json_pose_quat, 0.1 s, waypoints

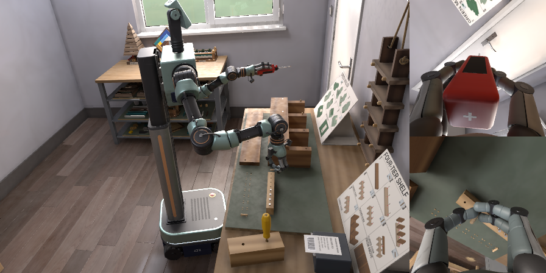R 434 -502 890, 0 0 -100, 51 -86 0, 0, tips 0 -8 130, 12 2 128, -12 7 131. L 590 272 1086, 100 -2 1, 2 65 -76, 35, tips 0 25 144, 12 -28 147, -12 -27 147. Base. Camera 111 -1649 1784, 1 86 -51, 99 -7 -10
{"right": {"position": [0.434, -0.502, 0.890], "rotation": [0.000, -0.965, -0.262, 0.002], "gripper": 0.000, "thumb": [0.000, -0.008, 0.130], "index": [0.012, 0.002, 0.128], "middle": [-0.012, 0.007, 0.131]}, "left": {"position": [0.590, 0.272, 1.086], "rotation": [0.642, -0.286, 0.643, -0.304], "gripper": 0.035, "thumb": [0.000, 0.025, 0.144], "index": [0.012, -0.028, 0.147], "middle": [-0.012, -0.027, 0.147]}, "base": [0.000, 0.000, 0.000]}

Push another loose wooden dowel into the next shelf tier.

{"right": {"position": [0.433, -0.504, 0.888], "rotation": [0.001, -0.964, -0.264, 0.000], "thumb": [0.000, -0.002, 0.126], "index": [0.012, 0.001, 0.127], "middle": [-0.012, -0.001, 0.126]}, "left": {"position": [0.590, 0.271, 1.087], "rotation": [0.643, -0.286, 0.643, -0.303], "gripper": 0.021, "thumb": [0.000, -0.010, 0.126], "index": [0.012, 0.001, 0.137], "middle": [-0.012, -0.001, 0.138]}, "base": [0.000, 0.000, -0.002]}
